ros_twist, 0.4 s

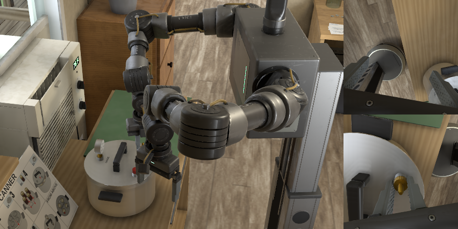R 438 -103 185, 0 0 -100, -99 -17 0, 23. L 400 316 370, 0 0 -100, 77 -64 0, 110. Base. Camera 441 1367 1334, -6 -82 -56, -100 6 2

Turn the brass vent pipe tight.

right_twist: {linear: {x: 0.000, y: 0.000, z: -0.001}, angular: {x: 0.00, y: 0.00, z: -2.20}}
right_gripper: {position: 0.000}
left_twist: {linear: {x: 0.000, y: 0.000, z: 0.000}, angular: {x: 0.00, y: 0.00, z: 0.00}}
left_gripper: {position: 0.110}
cmd_vel: {linear: {x: 0.000, y: 0.000}, angular: {z: 0.000}}
